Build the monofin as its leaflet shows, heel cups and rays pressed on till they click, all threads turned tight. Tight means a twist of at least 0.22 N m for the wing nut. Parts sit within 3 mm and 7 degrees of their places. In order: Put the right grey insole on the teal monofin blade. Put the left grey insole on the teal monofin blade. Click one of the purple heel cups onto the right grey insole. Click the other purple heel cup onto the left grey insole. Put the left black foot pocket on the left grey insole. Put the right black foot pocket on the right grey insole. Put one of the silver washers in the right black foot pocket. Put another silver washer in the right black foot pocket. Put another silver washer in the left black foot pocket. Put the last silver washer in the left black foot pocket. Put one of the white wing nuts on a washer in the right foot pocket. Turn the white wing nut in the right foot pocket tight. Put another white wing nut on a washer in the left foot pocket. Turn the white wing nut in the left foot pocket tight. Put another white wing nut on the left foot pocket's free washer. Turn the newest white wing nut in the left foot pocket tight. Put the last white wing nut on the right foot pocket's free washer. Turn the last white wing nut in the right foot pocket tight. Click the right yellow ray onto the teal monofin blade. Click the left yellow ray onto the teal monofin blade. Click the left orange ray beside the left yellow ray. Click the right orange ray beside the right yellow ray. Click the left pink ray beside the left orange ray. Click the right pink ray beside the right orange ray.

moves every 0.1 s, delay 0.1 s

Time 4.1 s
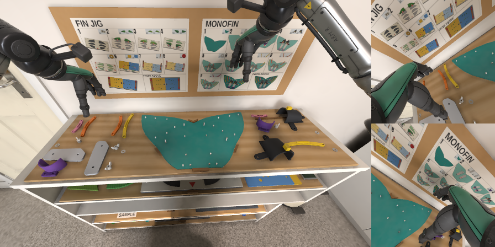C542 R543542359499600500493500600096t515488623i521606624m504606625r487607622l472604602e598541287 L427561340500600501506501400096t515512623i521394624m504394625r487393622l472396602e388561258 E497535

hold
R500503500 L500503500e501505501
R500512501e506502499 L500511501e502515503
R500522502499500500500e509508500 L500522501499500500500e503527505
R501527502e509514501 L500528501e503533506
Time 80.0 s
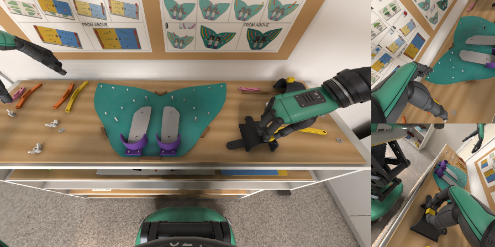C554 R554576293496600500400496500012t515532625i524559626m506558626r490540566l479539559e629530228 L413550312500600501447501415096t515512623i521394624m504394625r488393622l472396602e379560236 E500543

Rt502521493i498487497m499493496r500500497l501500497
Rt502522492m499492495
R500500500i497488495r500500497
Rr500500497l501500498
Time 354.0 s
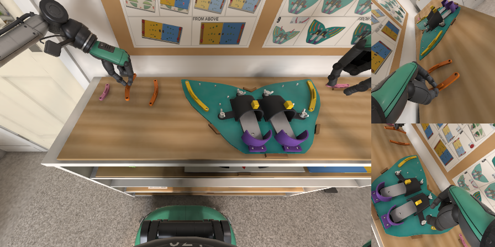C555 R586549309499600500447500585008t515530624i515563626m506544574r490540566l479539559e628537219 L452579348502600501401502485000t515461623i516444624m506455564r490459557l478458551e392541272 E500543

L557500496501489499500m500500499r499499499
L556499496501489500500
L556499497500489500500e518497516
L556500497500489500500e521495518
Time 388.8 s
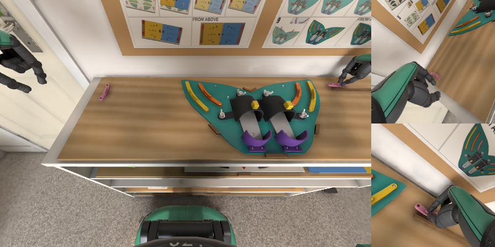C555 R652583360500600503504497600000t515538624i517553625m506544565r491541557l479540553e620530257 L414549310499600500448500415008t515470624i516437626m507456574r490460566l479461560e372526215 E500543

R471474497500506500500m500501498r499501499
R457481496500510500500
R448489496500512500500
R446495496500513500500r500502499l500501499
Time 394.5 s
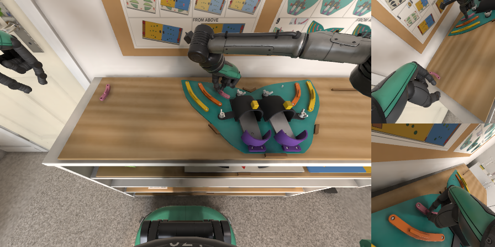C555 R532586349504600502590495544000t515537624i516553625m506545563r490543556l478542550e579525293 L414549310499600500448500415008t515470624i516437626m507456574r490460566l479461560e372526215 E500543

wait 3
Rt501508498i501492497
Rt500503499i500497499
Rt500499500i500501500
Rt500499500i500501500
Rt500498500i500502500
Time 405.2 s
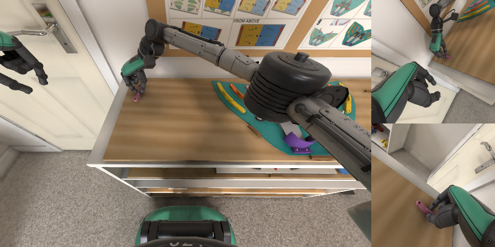C555 R453588348496600500400496500002t515534625i516559626m507543574r490540566l479539559e540539294 L414550310499600500448500415008t515470624i516437626m507456574r490460566l479461560e372526215 E500543

hold
Rt500501500i500495500
Ri501494500
Rt500502499i500498499
Rt501507498i501495498r500500499
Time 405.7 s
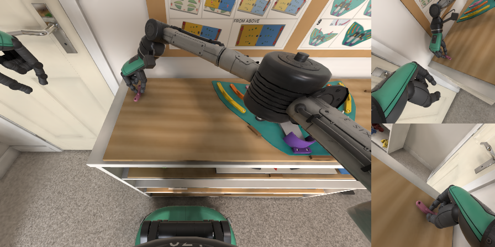C555 R453588348496600500400496500001t515534625i516557627m507543574r490540566l479539559e540539294 L414550310499600500448500415008t515470624i516437626m507456574r490460566l479461560e372526215 E500543

Rt501510497i501494497m500500497r500500497l500500498
Ri501493498
Rt500508498i501492497m500500497r500500497l501500497
Rt501509498i502491497m500500497r500500497
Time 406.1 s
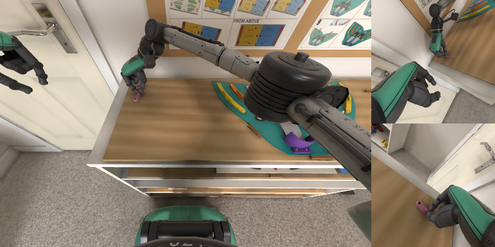C555 R453588348496600500400496500000t515538624i516555625m507544571r490540563l478539558e540539294 L414550310499600500448500415008t515470624i516437626m507456574r490460566l479461560e372526215 E500543

Rt501510497i502490496m500500497l501501498
Rt501511496i502490496m500500497r500500497l500500498
hold
R500498499m500500497r499500497l500500498
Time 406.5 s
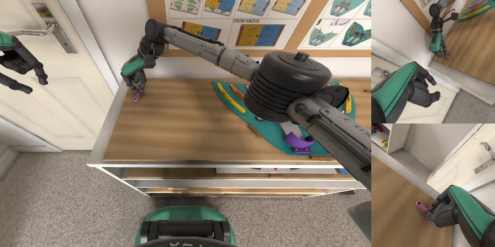C555 R453588348496600500400496500000t515538624i517554625m507544568r491540560l479540555e540539294 L414550310499600500448500415008t515470624i516437626m507456574r490460566l479461560e372526215 E500543

R500490499
R502480500m500500497r500501497l500501498
R507471500
R516468500500501500500m500501498l500501498e520482504
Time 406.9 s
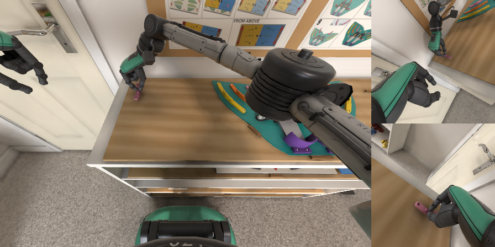C555 R454583348496600500400496500000t515538624i517554625m507544565r490541558l478540553e542536295 L414550310499600500448500415008t515470624i516437626m507456574r490460566l479461560e372526215 E500543

R533471500500504500500e539482506
R546479500499506500500t502510497m500501498r499501499l500501499
R555489499499506500500
R556495500499505500500
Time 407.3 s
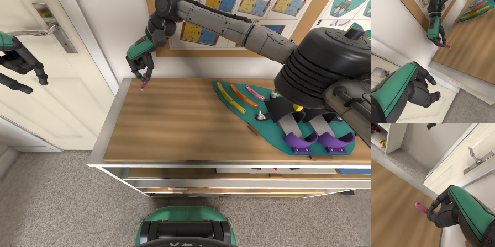C555 R467573348496600501400496505000t515538624i517554625m507545563r490542556l478541551e561532296 L414550310499600500448500415008t515470624i516437626m507456574r490460566l479461560e372526215 E500543

R557500499499505500500e553500491
R556501499499506500500
R557501499500506499500
R557500500499506499500
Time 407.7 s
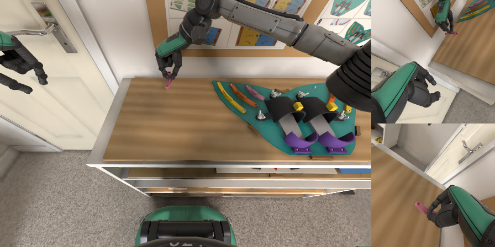C555 R490572348496600501401496513000t515538624i517554625m507545562r490542556l478541551e582532291 L414549310499600500448500415008t515470624i516437626m507456574r490460566l479461560e372526215 E500543

R557500499499506500500e540500480
R556500499499506500500e538499478
R556500499500506500500e535500477
R556501499499505499500e532502476
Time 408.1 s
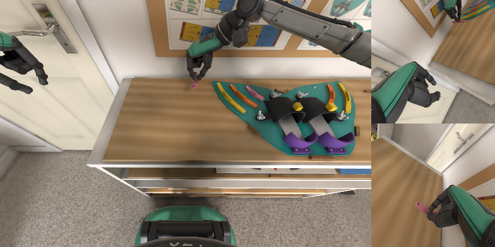C555 R513572348496600501403496522000t515538624i517554625m507545562r490542556l478541551e598533283 L414550310499600500448500415008t515470624i516437626m507456574r490460566l479461560e372526215 E500543

R557500500499505500500e529501476
R557501500499506500500e527501476
R556500500500506500500e524500476
R556500499500506499500
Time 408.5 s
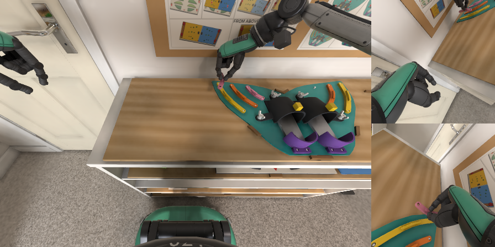C555 R537572348496600501405496530000t515538624i517554625m507545562r490542556l478541551e610533272 L414549310499600500448500415008t515470624i516437626m507456574r490460566l479461560e372526215 E500543

R556499499500506499500
R556501499499506500500
R556500499499505500500
R556500499500506500500
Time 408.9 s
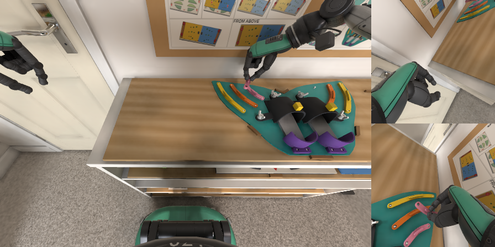C555 R559573348496600501408496538000t515538624i517554625m507545562r490542556l478541551e617533263 L414550310499600500448500415008t515470624i516437626m507456574r490460566l479461560e372526215 E500543

R556500499500506499500e511496482
R556500499500506499500
R556500500500506500500
R556500499499506500500
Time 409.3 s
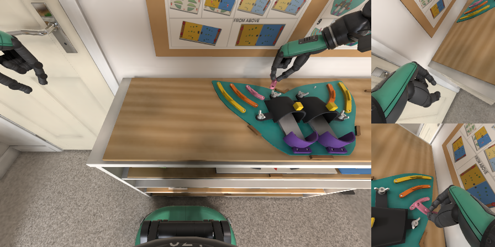C555 R582572348496600502411496545000t515538624i517554625m507545562r490542556l478541551e621532256 L414549310499600500448500415008t515470624i516437626m507456574r490460566l479461560e372526215 E500543

R556500499499506500500
R556500499500506499500t503511497r500501500
R555502499500505499500
R553506499500505499500e498498504
